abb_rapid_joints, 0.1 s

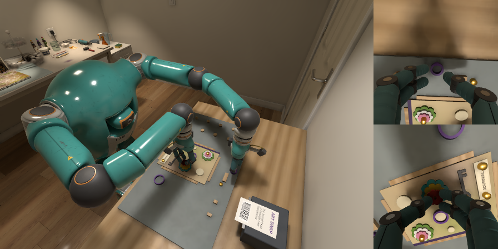R joints 111 44 -71 103 92 -92 -81, 464 -22 55, 0 0 -100, -96 28 0, 9, tips 0 -14 145, 12 14 146, -12 12 147. L joints 116 28 -76 45 -88 91 -48, 650 47 49, 0 0 -100, 0 -100 0, 22, tips 0 20 145, 12 -19 147, -12 -19 147. Torso joints 386. Base. Camera 690 -394 641, -36 64 -67, 88 47 -3
T_ROB_R: MoveAbsJ [110.7,43.6,-70.6,102.6,91.8,-92.5,-80.7], vmax, fine, tool0;
T_ROB_R: g_MoveTo 9.4;
T_ROB_R: Set_thumb [0.0,-13.7,144.9];
T_ROB_R: Set_index [11.5,13.5,146.1];
T_ROB_R: Set_middle [-11.5,12.1,146.5];
T_ROB_L: MoveAbsJ [116.0,28.5,-75.6,45.5,-88.0,90.7,-47.9], vmax, fine, tool0;
T_ROB_L: g_MoveTo 22.3;
T_ROB_L: Set_thumb [0.0,20.3,145.5];
T_ROB_L: Set_index [11.5,-18.9,146.5];
T_ROB_L: Set_middle [-11.5,-19.1,146.6];
Set_torso [386.1];
Set_base [0.0,0.0,0.0];

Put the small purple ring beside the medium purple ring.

T_ROB_R: MoveAbsJ [110.2,43.5,-70.8,102.7,91.3,-92.1,-79.2], vmax, fine, tool0;
T_ROB_R: g_MoveTo 0.0;
T_ROB_R: Set_thumb [0.0,-9.8,143.5];
T_ROB_R: Set_index [11.5,10.6,145.7];
T_ROB_R: Set_middle [-11.5,8.9,145.2];
T_ROB_L: MoveAbsJ [115.0,28.3,-76.0,46.0,-88.6,89.5,-47.5], vmax, fine, tool0;
T_ROB_L: g_MoveTo 22.6;
T_ROB_L: Set_thumb [0.0,20.5,145.3];
T_ROB_L: Set_index [11.5,-19.5,146.5];
T_ROB_L: Set_middle [-11.5,-19.2,146.6];
